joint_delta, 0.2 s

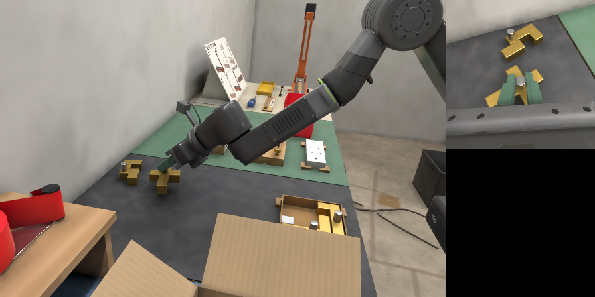R joints -9 62 67 -73 17 -93, 861 43 67, 72 -17 -67, -22 -97 0, 15. Torso joints 430. Base. Camera 584 705 450, 18 -89 -42, -97 -22 5

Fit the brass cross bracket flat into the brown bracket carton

R492461520553513449485 B500500500
